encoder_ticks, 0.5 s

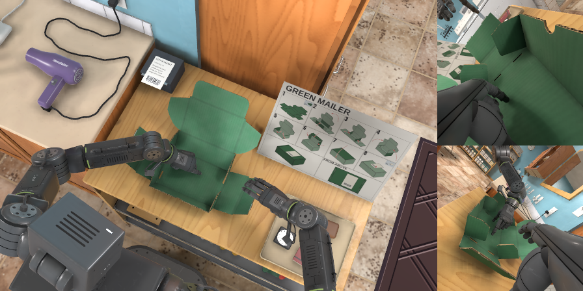R joints 22 70 -40 101 120 -51 -81, 436 -262 912, 14 26 -96, 18 94 28, 81, tips 13 -31 90, 17 110 90, 3 110 91, -10 108 90, -26 101 74. L joints 38 27 -65 88 62 -49 -37, 467 10 792, 11 0 -99, -15 99 -1, 57, tips 13 10 103, 13 -84 105, 5 -37 62, -8 -34 55, -18 -33 50. Torso joints 773. Base. Camera 86 -252 2230, 33 13 -94, 41 -91 2
2300,2841,1588,3197,3416,1470,1129,81,13,-31,90,17,110,90,3,110,91,-10,108,90,-26,101,74,2478,2353,1305,3049,2748,1486,1621,57,13,10,103,13,-84,105,5,-37,62,-8,-34,55,-18,-33,50,773,0,0,2048

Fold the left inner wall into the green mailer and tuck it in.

2315,2822,1574,3193,3417,1497,1254,81,13,-25,94,17,105,94,4,105,95,-10,106,92,-25,101,75,2473,2347,1299,3028,2749,1491,1611,42,16,6,103,15,-75,107,5,-37,61,-8,-34,55,-18,-33,50,772,0,0,2048
